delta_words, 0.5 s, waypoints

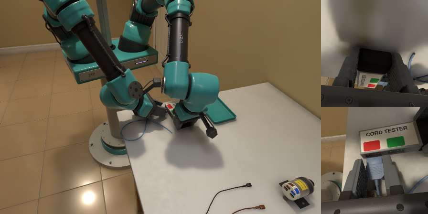R 14 477 558, 75 57 34, 41 0 -91, 27. L 101 481 493, -13 95 27, -91 -1 -41, 45. Camera 503, 2 64 77, 100 -4 0

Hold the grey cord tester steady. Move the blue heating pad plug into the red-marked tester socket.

R right 5 up 1 away 3 tipaway 0 close 26 L right 0 tipaway 0 close 10
